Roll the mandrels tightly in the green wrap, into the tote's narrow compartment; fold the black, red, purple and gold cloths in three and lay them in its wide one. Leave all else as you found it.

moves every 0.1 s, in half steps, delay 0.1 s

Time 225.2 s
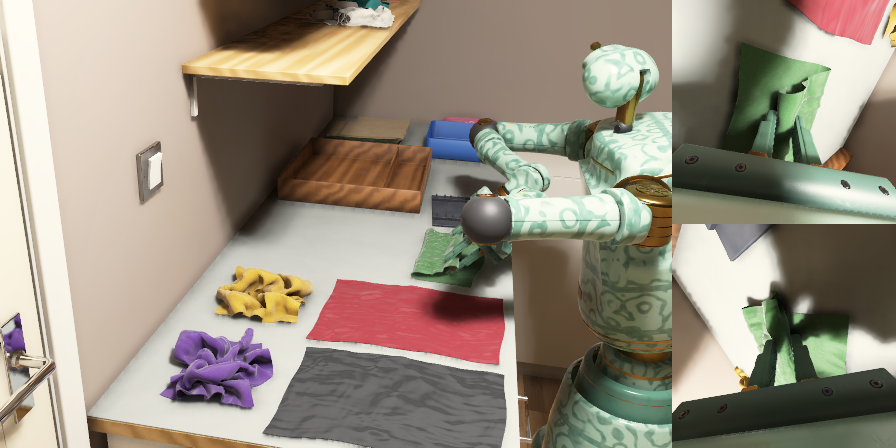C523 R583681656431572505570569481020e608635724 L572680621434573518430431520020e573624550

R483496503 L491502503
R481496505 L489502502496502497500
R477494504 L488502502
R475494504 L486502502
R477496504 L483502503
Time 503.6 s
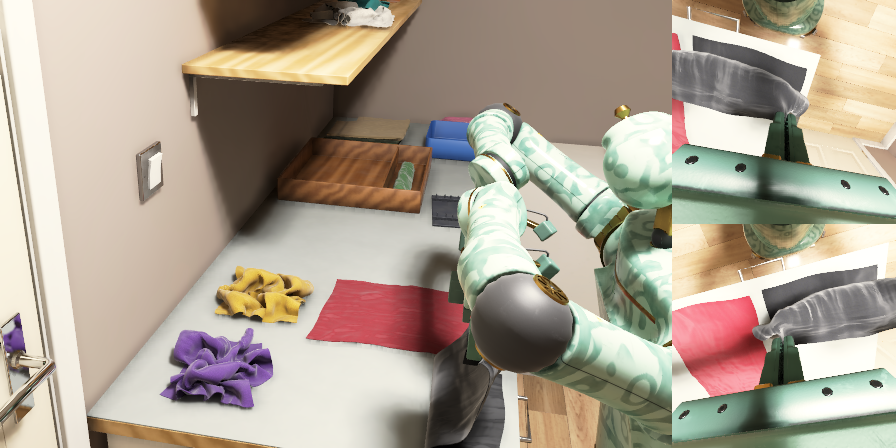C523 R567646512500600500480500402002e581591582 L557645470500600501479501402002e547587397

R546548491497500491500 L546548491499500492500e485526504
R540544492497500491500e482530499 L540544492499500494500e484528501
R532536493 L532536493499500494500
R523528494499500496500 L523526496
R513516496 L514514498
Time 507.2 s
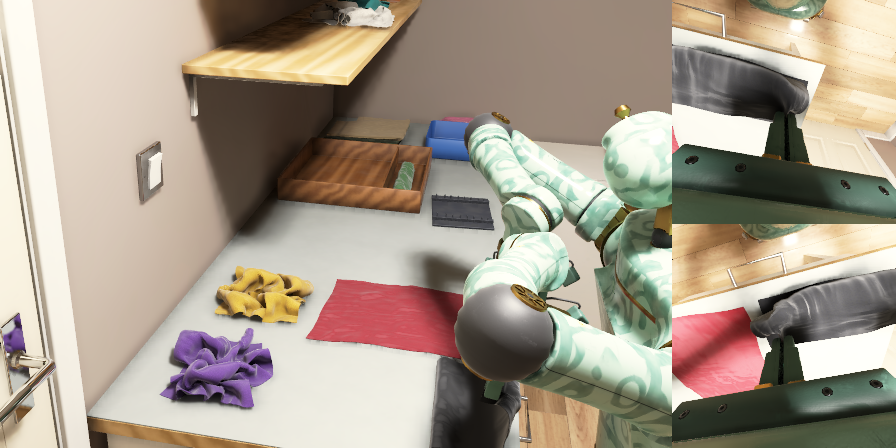C523 R573660511486599503480501402002e576595580 L563659468486599503479500402002e544592400

hold
hold
hold
hold
R486506502498502500500 L488506502
R471514505 L473514506
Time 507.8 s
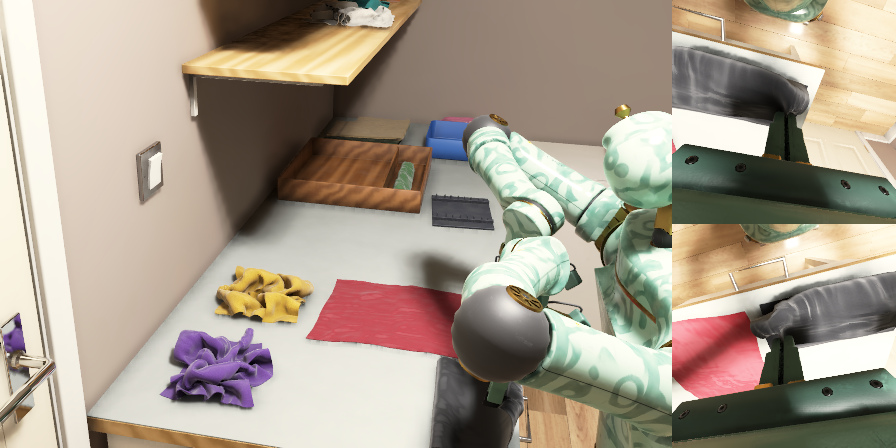C523 R574661511486599504480501402002e576596580 L564660468487599503479500402002e544592401

R462520508 L462520508
R458522507e492536511 L458524507
R462528508e492540513 L462528508
R464534508498500498500e492544509 L466532507500500500500
R464538508499500496500 L466538507499500496500
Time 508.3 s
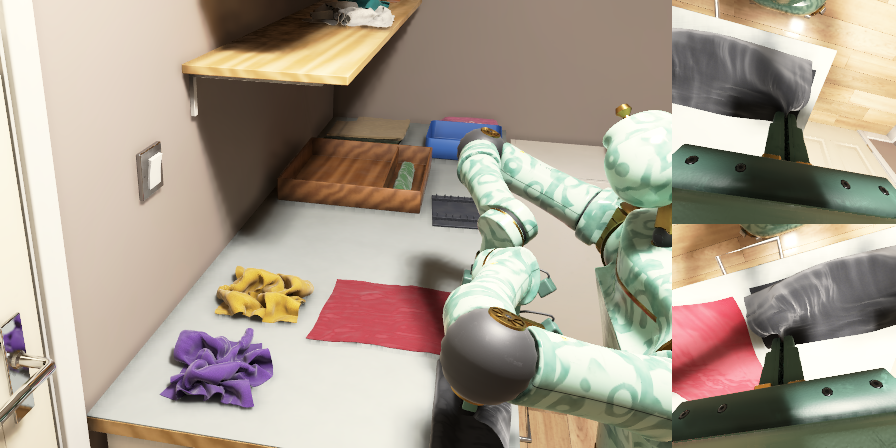C523 R565666512487599503479500402002e574604583 L555665470487599502479500402002e541599400

R466540507499500494500 L468540507499500494500
R475540506499500494500 L475540506499500494500
R481536505499500494500 L481534503499500494500
R485530504499500496500 L486528502499500494500
R489524502499500496500 L490524500
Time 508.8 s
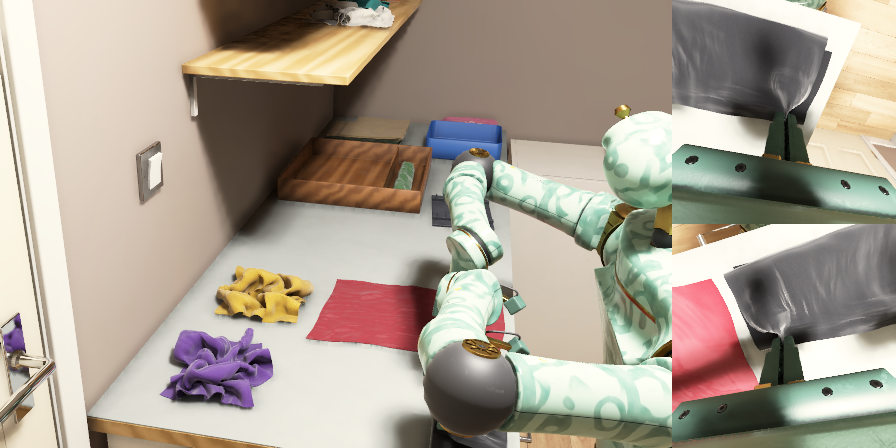C523 R557676514492600502480500402002e572615584 L547675472492600501479500402002e538608401

R494520501499502496500 L494522501501500496500
R496518501499500496500 L496520501499500496500
R496514499499500496500 L496514501499500496500
R498510500499500496500 L498508502
R500504500 L500504500500500498500
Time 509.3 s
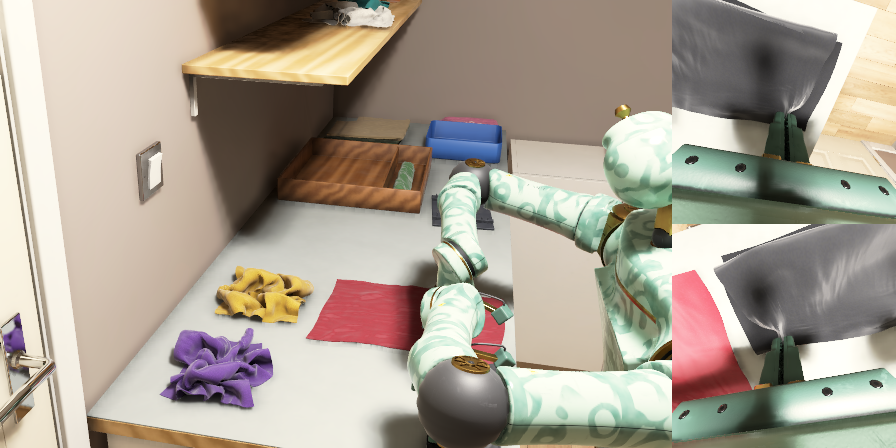C523 R554683515497600500479500402002e572619584 L544682472497600500479500402002e537613401

hold
hold
hold
R502502502500500500510 L500498498500500500510
R501500504500500500514 L501498496500500500514
R501500506 L501500496
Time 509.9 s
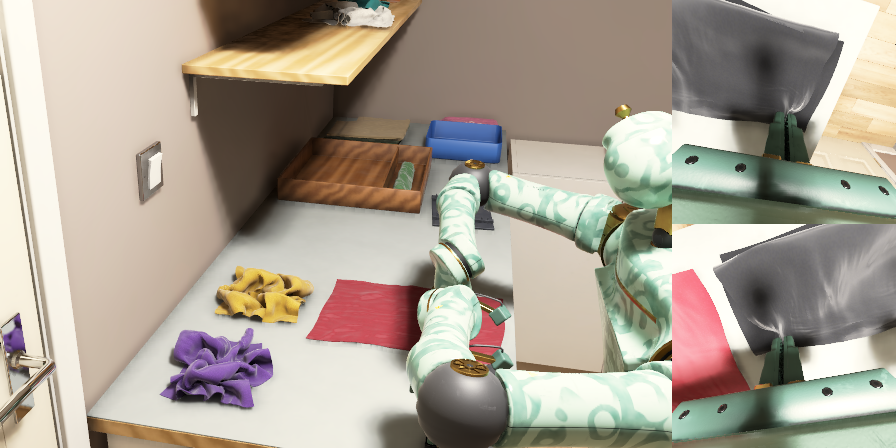C523 R554683515498600500479499402002e572620584 L544682472498600500479500402002e537614401

R503498507502500500508 L501500496500500500508
R503498505 L501498496
R503498505500500500506 L501498496500500500506
R503498507 L500498498
R503496509500500500506 L502496500500500500506
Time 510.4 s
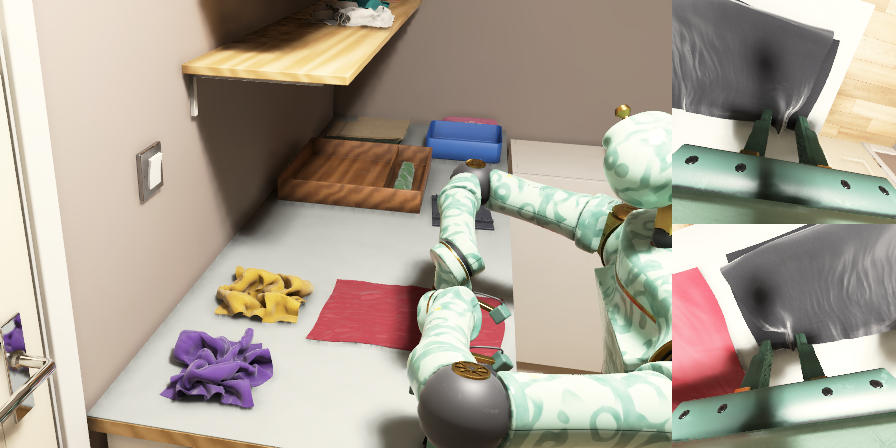C523 R554683516498600500479500402030e573620585 L544682471498600500479500402031e537614400

R503494509 L504494503
R503494507500500500506 L504494503502500500506
R503494507 L504494503
R503496505
hold
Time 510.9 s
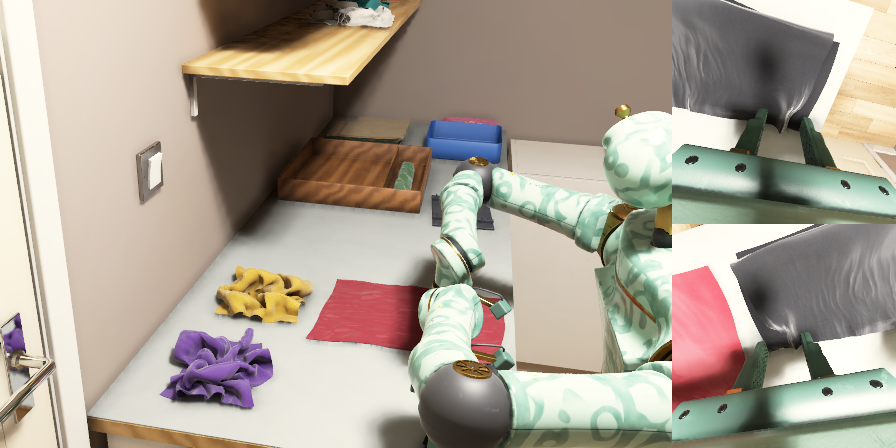C523 R555682518498600500479500402042e574619587 L545681472498600501479501402042e537613400

L502498500
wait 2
R500500498 L500502500
R501504496498500502500 L500504500
R501506494 L502506500502498498500e499516494
R501506494498498500500 L502506502
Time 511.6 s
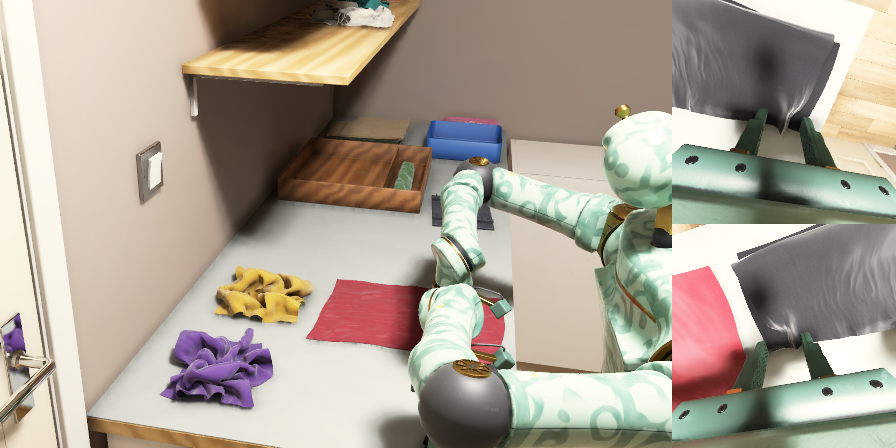C523 R555683518498600499479499402042e575620588 L545681472498600501479501402042e537614400

R499504494498498500500 L500504500502500498500
R499504496 L500502500
L502502500
hold
hold
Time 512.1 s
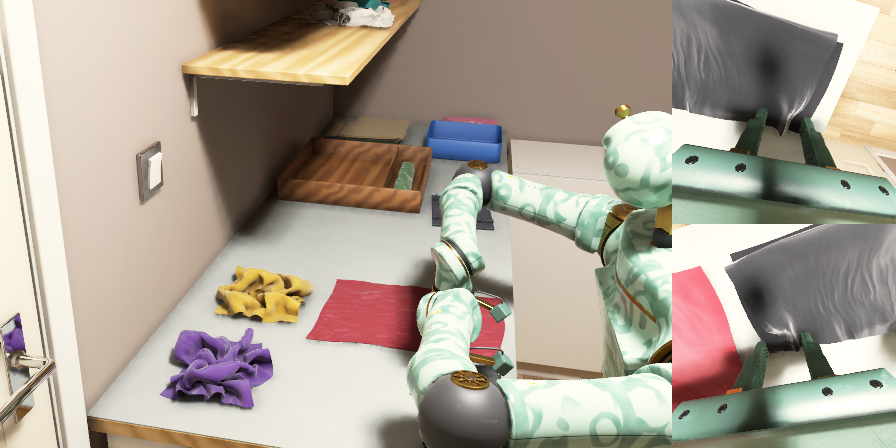C523 R555684517498600498480498402042e574621587 L545683472499600503480503402042e537616399

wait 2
R502502500 L500502500
R502504500 L500506500
R500504500 L502506500
R500504498 L502506500
R502506498 L502506500
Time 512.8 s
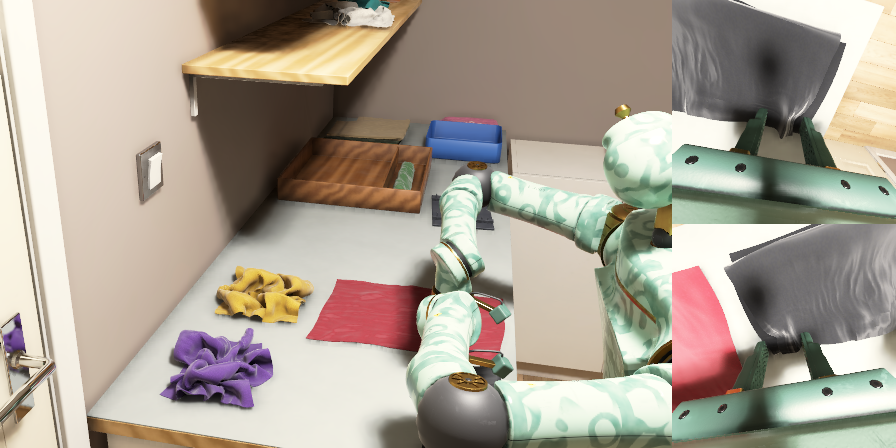C523 R555685517498600498480498402042e574621587 L545684472499600503480503402042e537617399

R502506500 L502506500500500500497
R500506500 L502506500500500500496
R500506500
L502504500502500498503
R500506500500500500494 L502504500502500498497
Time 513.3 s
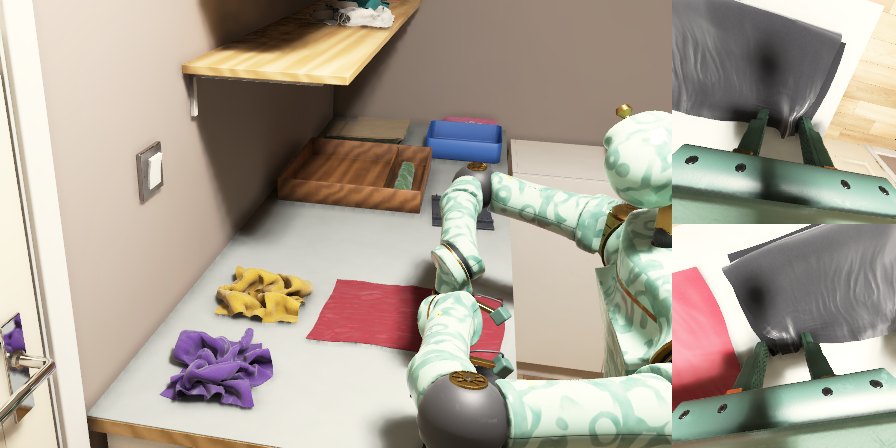C523 R555685517498600498480497402042e574622587 L545684472499600502480502402039e537617400

L502506502
R500504500
L502506502500500500496
R500504500500500500496 L502504502502500500496
R500504498
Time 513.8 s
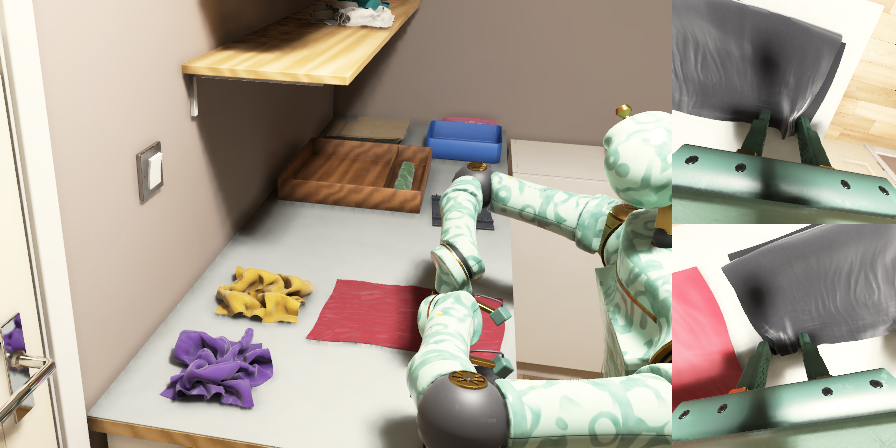C523 R555685517498600498480498402033e574622587 L545684472499600502479502402033e537617400

hold
hold
R500506498498500502494 L502506500500500498495
L502506502
R500504498
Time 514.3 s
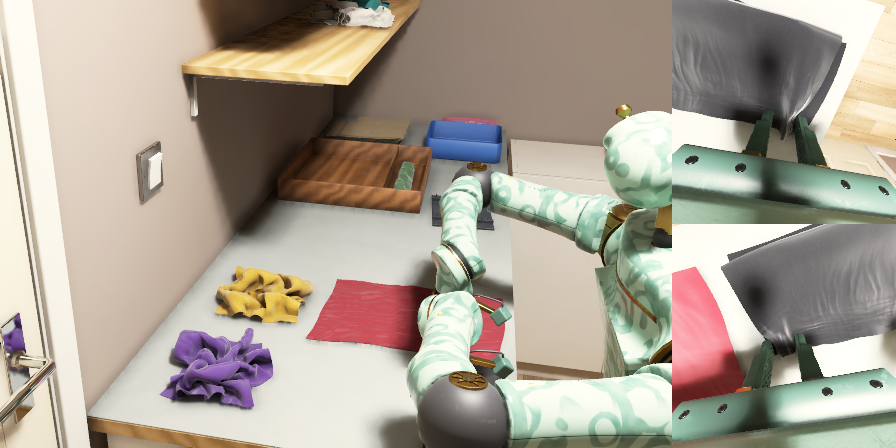C523 R555685517497600498480497402028e574622587 L545684472499600502479502402028e537617400

hold
R500504498500502500495 L502504502502500500494
hold
hold
R500506500 L502506500
R500506500498500500495 L502506502500498498496
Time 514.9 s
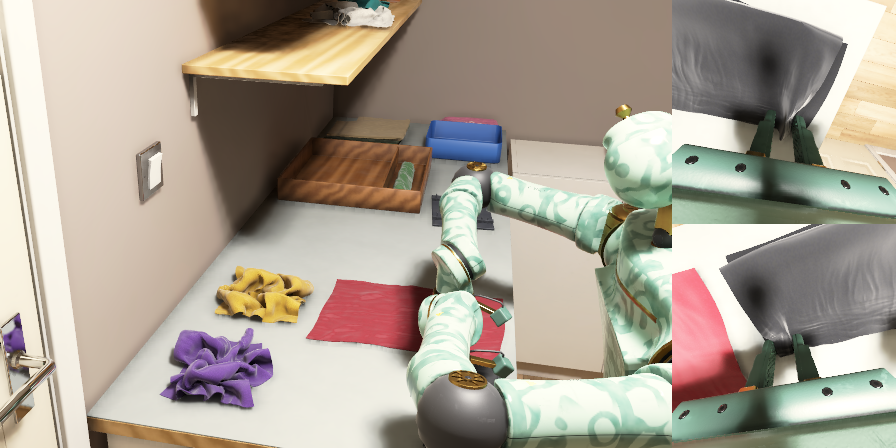C523 R555685516497600498480498402023e574622587 L545684473499600503479502402023e537617400

R498504498
R498504500500500500500
hold
R500506500500500500495 L502504502502500500494
L502506502
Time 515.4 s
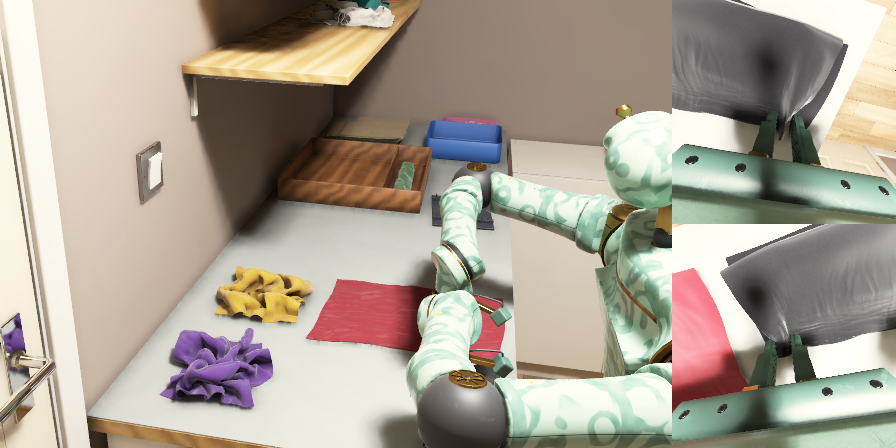C523 R555685516498600498480497402019e574622587 L545684473499600502480502402019e537617400

R500504500
hold
R500506500500500500495 L500506500500500498496
hold
L500506500
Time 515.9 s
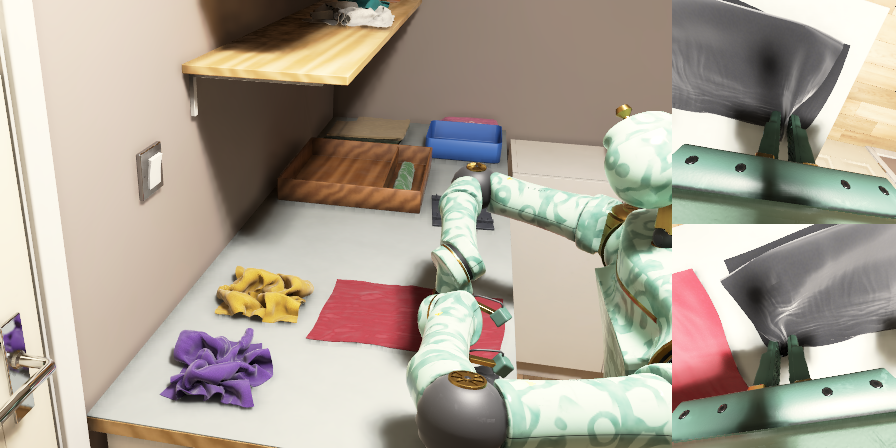C523 R555685516498600497480497402011e574622587 L545684473499600503480503402011e537617400

hold
R500506502502500500496 L500506500500500500497
R500506500502500500504 L500504500500500500497
R500506502502500500506 L500506498
L500506498498500500497
hold
